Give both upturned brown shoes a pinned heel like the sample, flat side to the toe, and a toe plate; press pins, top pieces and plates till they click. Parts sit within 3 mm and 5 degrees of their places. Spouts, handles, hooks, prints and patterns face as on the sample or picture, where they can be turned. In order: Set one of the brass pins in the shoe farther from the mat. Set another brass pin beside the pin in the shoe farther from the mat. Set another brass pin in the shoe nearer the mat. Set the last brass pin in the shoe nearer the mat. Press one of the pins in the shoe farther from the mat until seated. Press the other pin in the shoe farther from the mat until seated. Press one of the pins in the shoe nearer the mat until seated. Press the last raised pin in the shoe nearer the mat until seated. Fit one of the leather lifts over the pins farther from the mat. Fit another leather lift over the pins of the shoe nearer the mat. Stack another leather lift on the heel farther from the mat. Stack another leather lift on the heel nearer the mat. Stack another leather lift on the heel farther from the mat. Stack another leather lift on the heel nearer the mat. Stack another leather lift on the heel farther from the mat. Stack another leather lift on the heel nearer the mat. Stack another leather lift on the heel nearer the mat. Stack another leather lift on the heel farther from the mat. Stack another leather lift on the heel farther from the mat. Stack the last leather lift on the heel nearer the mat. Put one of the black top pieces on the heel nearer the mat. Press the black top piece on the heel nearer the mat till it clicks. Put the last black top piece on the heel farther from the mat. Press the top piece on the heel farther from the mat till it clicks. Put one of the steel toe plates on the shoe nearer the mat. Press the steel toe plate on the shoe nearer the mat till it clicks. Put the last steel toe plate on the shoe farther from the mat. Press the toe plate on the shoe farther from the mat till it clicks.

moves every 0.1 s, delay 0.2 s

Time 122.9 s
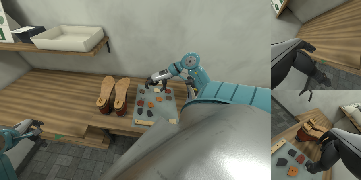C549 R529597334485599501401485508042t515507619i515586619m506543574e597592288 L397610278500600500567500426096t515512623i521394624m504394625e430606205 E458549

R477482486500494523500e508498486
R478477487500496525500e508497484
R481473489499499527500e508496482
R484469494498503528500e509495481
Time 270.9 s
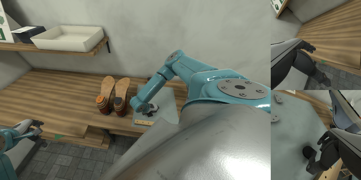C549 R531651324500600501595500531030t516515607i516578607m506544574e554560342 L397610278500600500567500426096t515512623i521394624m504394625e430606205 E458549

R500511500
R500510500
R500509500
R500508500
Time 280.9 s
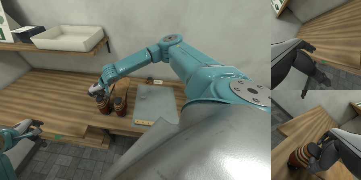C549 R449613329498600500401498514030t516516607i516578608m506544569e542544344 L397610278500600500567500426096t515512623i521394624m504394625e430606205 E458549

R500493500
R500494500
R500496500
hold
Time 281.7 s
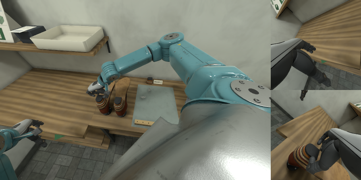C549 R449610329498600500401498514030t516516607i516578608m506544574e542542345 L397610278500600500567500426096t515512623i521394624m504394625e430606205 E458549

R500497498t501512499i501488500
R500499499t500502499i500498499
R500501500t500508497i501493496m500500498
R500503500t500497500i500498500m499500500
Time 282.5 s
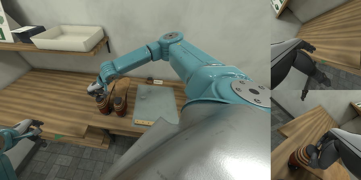C549 R450610328500600500401500514013t517526606i518565607m506544574e541542345 L397610278500600500567500426096t515512623i521394624m504394625e430606205 E458549

R500504500t500501500i500499500m500500501
R500506500m500500501
R500508500
R501512500i499504502
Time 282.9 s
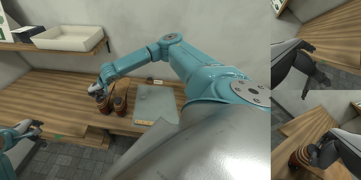C549 R449612328500600500401500514006t518531606i519561606m506544574e541543344 L397610278500600500567500426096t515512623i521394624m504394625e430606205 E458549

R501514500
R501516500t500498502i499505503
R501518500i499506503
hold
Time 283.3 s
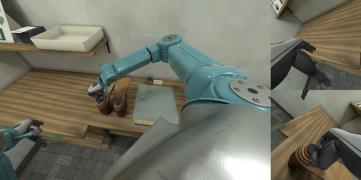C549 R449612329499600500401499514007t517530605i518562606m506543575e540544345 L397610278500600500567500426096t515512623i521394624m504394625e430606206 E458549

R501518500i498507504
Ri498507505
Rt501498504i498508505
Rt500493505i497512505
R500514500t500489505i497517505
R500510500t500487506i497519505
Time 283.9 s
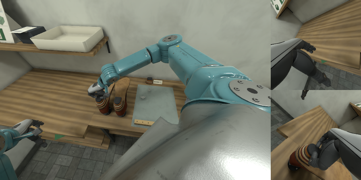C549 R449612329498600500401498514007t517530604i518562605m506544575e540544345 L397610278500600500567500426096t515512623i521394624m504394625e430606206 E458549

R502504501t501488506i497517505
R504497501t501489506i500501500
R510490503500498500500t501490504i501492498
R513485505500495500500i502491497
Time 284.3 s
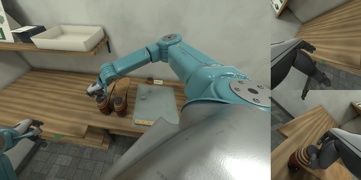C549 R449611328500600500401500514024t517523607i515581611m506544575e541543344 L398610278500600500567500426096t515512623i521394624m504394625e431606205 E458549

R516485507500487500500t500503497i501494498e517484501
R518488508500479500500t499507496
R520489510500473500500i500499500
R521490511500470500500
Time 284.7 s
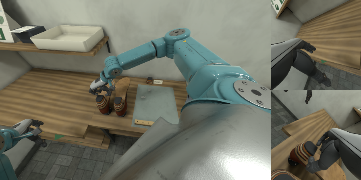C549 R456605331500600500400500496023t517519608i517571608m506544575e549537345 L397610278500600500567500426096t515512623i521394624m504394625e430606205 E458549

R521489511500467500500e514512499
R524489511500463500500e510515499
R527489511500460500500
R528489512500459500500
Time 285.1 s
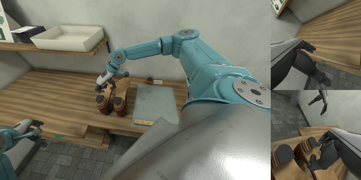C549 R464601335500600500410500456020t516522606i517571608m506544575e554539345 L397610278500600500567500426096t515512623i521394624m504394625e430606205 E458549

R528492512500459499500
R528497513500460499500
R527501513500461499500e484500501
R526506512500463499500e486499500
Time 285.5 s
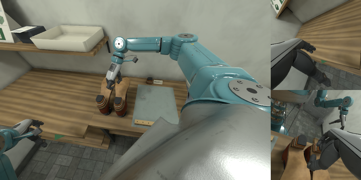C549 R478597341499600500457500410020t516522606i517571608m506544575e552543345 L397610278500600500567500426096t515512623i521394624m504394625e430606205 E458549

R524509511501468499500
R522512510501476499500
R525523511501485498500
R532537515
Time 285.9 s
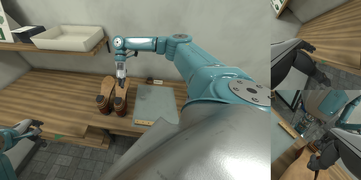C549 R487599346499600500499500400020t516522606i517571608m506544575e549543345 L397610278500600500567500426096t515512623i521394624m504394625e430606205 E458549

R536547517
R536552516500500500500e515517497
R534553515e510517496
R533553515e505519496
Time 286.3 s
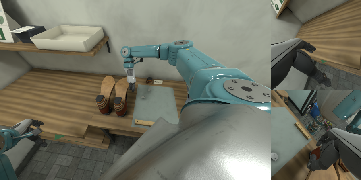C549 R501616352500600500507500400020t516522606i517571608m506544575e553548344 L397610278500600500567500426096t515512623i521394624m504394625e430606205 E458549

R531551514
R527546513
R521539510
R515531507
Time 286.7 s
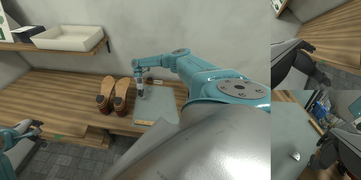C549 R515638358500600499507499400020t516522606i517571608m506544575e555557342 L397610278500600500567500426096t515512623i521394624m504394625e430606205 E458549

R509520504
R503509502
hold
hold
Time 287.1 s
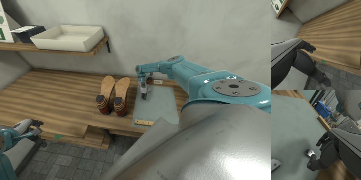C549 R521650361500600499508499400020t516522606i517571608m506544575e552564340 L397610278500600500567500426096t515512623i521394624m504394625e430606205 E458549

hold
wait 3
R500503500
R500507500
R499510500
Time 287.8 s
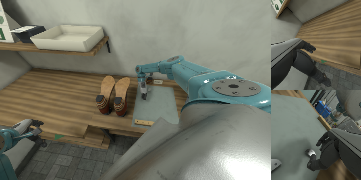C549 R521650361500600500508500400020t516522606i517571608m506544575e552565340 L397610278500600500567500426096t515512623i521394624m504394625e430606205 E458549

R499511500
R500511499
R500510500
R501508500
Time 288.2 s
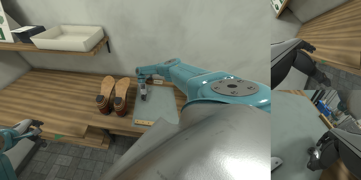C549 R521654361500600500507500400020t516522606i517571608m506544575e549567339 L397610278500600500567500426096t515512623i521394624m504394625e430606205 E458549

R500505500
R500502500
R500501500
hold
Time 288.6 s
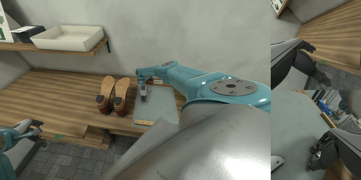C549 R521657361500600500507500400020t516522606i517571608m506544575e547570338 L397610278500600500567500426096t515512623i521394624m504394625e430606205 E458549

hold
Rt500501500i500495500
R500500501
Rt501502500
R500499500t501504500i501495500
hold
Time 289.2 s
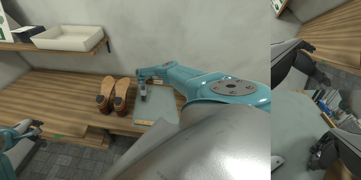C549 R521657361500600500507500400016t516524606i517567607m506544575e547570338 L397610278500600500567500426096t515512623i521394624m504394625e430606205 E458549

Rt500504500i500495500
R500499500t500503500i500495500
R500497500t500499500i500499500m500500499
R500496500t500500499i500499499m500500497
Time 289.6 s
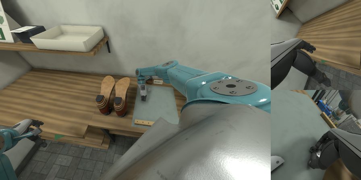C549 R521657361500600500508500400010t517527606i518562608m506544575e547570338 L397610278500600500567500426096t515512623i521394624m504394625e430606205 E458549

R500495500
R500493500t500503499i500497499m500500497
R500491500m500500497
R500487500m500500497e508488504
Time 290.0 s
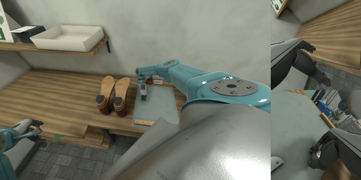C549 R521655361500600500508500400011t517527606i518562608m506544572e548568339 L397610278500600500567500426096t515512623i521394624m504394625e430606205 E458549

R499486500
R500491500
Rm500500499
hold
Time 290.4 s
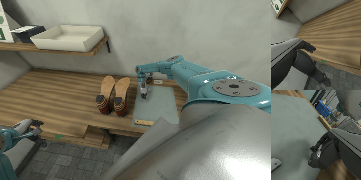C549 R521650361500600500508500400009t517528606i518562608m506544569e552564340 L397610278500600500567500426096t515512623i521394624m504394625e430606205 E458549

hold
R498491502500503500500
R497483505500508500500
R496481507500516500500
R496483507500523501500
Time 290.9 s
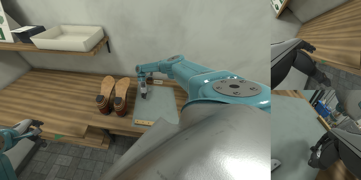C549 R520647361500600500504500400009t517528606i518562608m506544568e554562341 L397610278500600500567500426096t515512623i521394624m504394625e430606205 E458549

R496484507500528501500
R496485506500530501500
R496485506500531501500e526488498
R496485506500531501500e526486497
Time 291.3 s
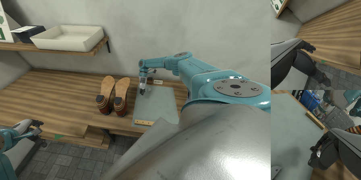C549 R518641364500600500474500403009t517528606i518562608m506544568e560560341 L397610278500600500567500426096t515512623i521394624m504394625e430606205 E458549

R496484506500531501500
R496484507500531501500
R497485507500531501500
R496485506500531501500
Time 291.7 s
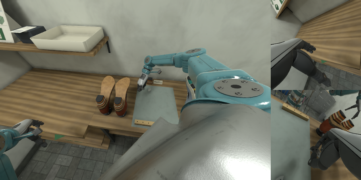C549 R516633367499600501429500429009t517528606i518562608m506544568e574554339 L397610278500600500567500426096t515512623i521394624m504394625e430606205 E458549

R496485506500531500500
R495485506500531500500
R495485506500531501500
R495485506500531501500
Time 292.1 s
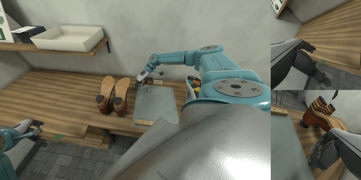C549 R515628370499600502407500463009t517528606i518562608m506544568e582550336 L397610278500600500567500426096t515512623i521394624m504394625e430606205 E458549

R495485505500531500500
R494485505500531500500
R493486505500531501500
R492487505500530501500
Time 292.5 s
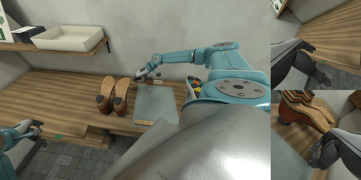C549 R513621372500600503400500509009t517528606i518562608m506544568e589545332 L397610278500600500567500426096t515512623i521394624m504394625e430606205 E458549

R491487505500531500500
R491487506501532500500
R489487506501532500500
R487488505501532500500e483500511
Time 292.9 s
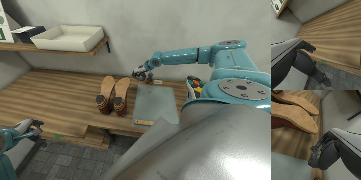C549 R509615375501600502418499557009t517528606i518562608m506544568e591544332 L397610278500600500567500426096t515512623i521394624m504394625e430606205 E458549

R485490504501532500500
R484492503501532500500
R484496501500532500500
R484498500500531500500
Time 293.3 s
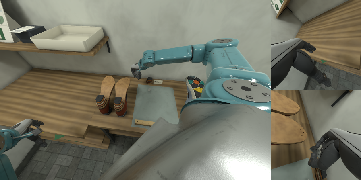C549 R503609376502600503453498588009t517528606i518562608m506544568e582544337 L397610278500600500567500426096t515512623i521394624m504394625e430606205 E458549

R483500499501529500500
R482501499501526499500e459505511
R482502499500519499500
R483503499500512500500
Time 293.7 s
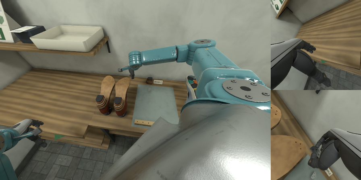C549 R497609377503600502491498600009t517528606i518562608m506544568e570547341 L397610278500600500567500426096t515512623i521394624m504394625e430606205 E458549

R489503499
hold
hold
hold
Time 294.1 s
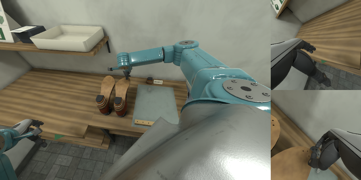C549 R490610376504600502511498599009t517528606i518562608m506544568e558548344 L397610278500600500567500426096t515512623i521394624m504394625e431606205 E458549

R495503497500500500500
R491506495500501500500
R491507496
R494507498
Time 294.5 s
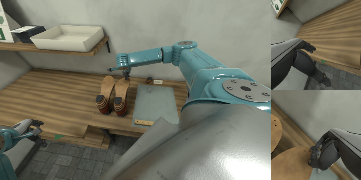C549 R489611375504600502511498599009t517528606i518562608m506544568e557549344 L397610278500600500567500426096t515512623i521394624m504394625e430606205 E458549

hold
R499501499
hold
R500500500
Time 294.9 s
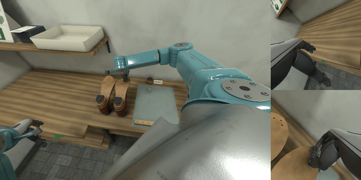C549 R487613374504600502512498599009t517528606i518562608m506544568e554550344 L397610278500600500567500426096t515512623i521394624m504394625e430606205 E458549

hold
R500501500
R500503500
R500504500
R500504500
hold
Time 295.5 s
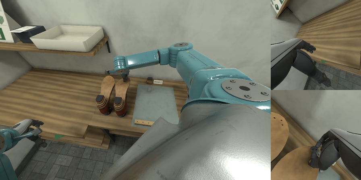C549 R487613374504600502512498599009t517528606i518562608m506544568e554551344 L397610278500600500567500426096t515512623i521394624m504394625e430606205 E458549

R500502500
hold
hold
R500500500
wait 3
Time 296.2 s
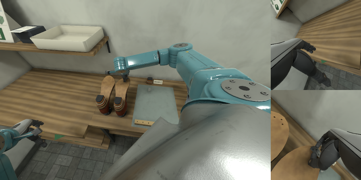C549 R487614374504600502512498599009t517528606i518562608m506544568e554551344 L397610278500600500567500426096t515512623i521394624m504394625e430606205 E458549

Ri500498499
Rt500501500i500499500
Rt500499500i500501500
Rt500498500i500502500
Rt500497500i500502500
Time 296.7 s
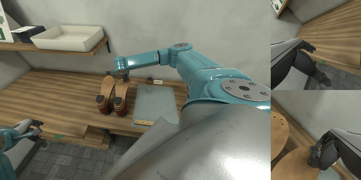C549 R487614374504600502512498599009t517528607i518562608m506544568e554551344 L397610278500600500567500426096t515512623i521394624m504394625e430606205 E458549

Rt500497500i500503500
Rt499494500i499507500m500500502
Rt499493500m500500504
Rt499494500m500500505
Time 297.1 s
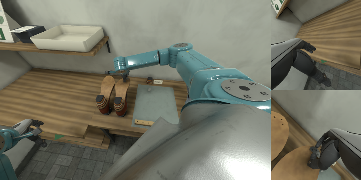C549 R487614374504600502512498599013t517526606i518565608m506544568e554551344 L397610278500600500567500426096t515512623i521394624m504394625e430606205 E458549

hold
Rm500500502
R500499500t501500500
R500497500m500500501
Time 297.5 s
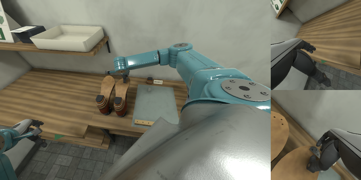C549 R487614374504600502512498599023t516519606i517571608m506544573e554551344 L397610278500600500567500426096t515512623i521394624m504394625e430606205 E458549

R500493500t500502500
R500493500t500504500
R500496500
hold
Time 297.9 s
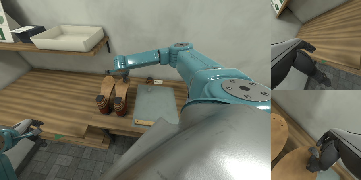C549 R487612374504600502512498599022t517520606i517571608m506543574e554551344 L397610278500600500567500426096t515512623i521394624m504394625e430606205 E458549

R500499500
hold
hold
R501499500499501502500i500498499
R502498499498501504500t501504500i501495500
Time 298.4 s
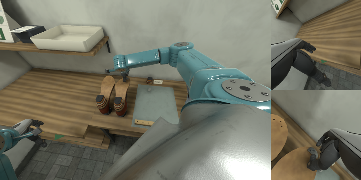C549 R487611374504600502512498599019t517523606i517571608m506544574e554550344 L397610278500600500567500426096t515512623i521394624m504394625e430606205 E458549

R502498498
R501499498t500504500i500495500
Ri500495500
R500501500t500502500i500495500
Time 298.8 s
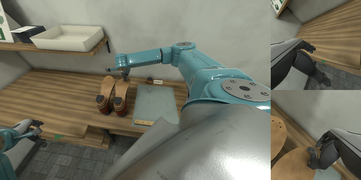C549 R487611374500600500512500599013t517526606i518566608m506544574e556550344 L397610278500600500567500426096t515512623i521394624m504394625e430606205 E458549

R501503500t500502500i500495500
R501504500t501503500i501495500
R500504500t500504500i500495500
R500504500t500504500i500497500
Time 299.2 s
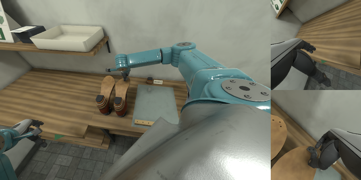C549 R487611374501600500512500599008t517529606i518561608m506544574e556550344 L397610278500600500567500426096t515512623i521394624m504394625e430606205 E458549

R500503500t500504500i500498500
R500504500t500504500
R500507500t500504500
R500511499t500501500
